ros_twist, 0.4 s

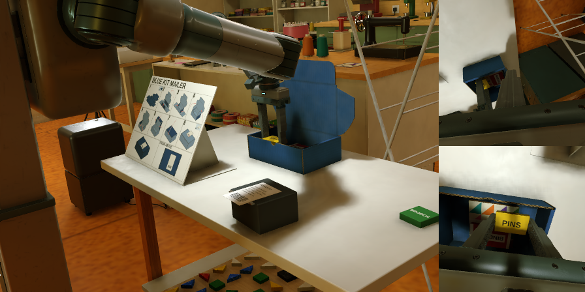R 672 94 67, 3 1 -100, -5 100 0, 69. L 771 286 208, 26 -52 -81, 96 5 27, 0. Base. Camera -246 -1100 516, 49 82 -29, 84 -54 -10

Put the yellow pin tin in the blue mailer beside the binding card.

right_twist: {linear: {x: -0.001, y: 0.000, z: -0.059}, angular: {x: 0.00, y: 0.00, z: 0.00}}
right_gripper: {position: 0.065}
left_twist: {linear: {x: 0.000, y: 0.000, z: 0.000}, angular: {x: 0.00, y: 0.00, z: 0.00}}
left_gripper: {position: 0.002}
cmd_vel: {linear: {x: 0.000, y: 0.000}, angular: {z: 0.000}}
